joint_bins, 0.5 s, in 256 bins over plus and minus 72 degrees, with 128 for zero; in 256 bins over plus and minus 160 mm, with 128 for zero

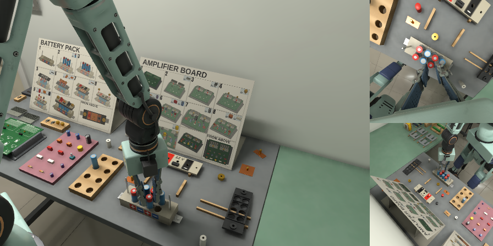R joints -12 26 -5 135 6 19 -63, 365 41 81, 1 0 -100, 90 -43 1, 22. Torso joints 395. Base. Camera 81 -350 675, 58 55 -59, 70 -72 2

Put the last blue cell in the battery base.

121 122 123 128 130 135 129 52 128 128 128 128
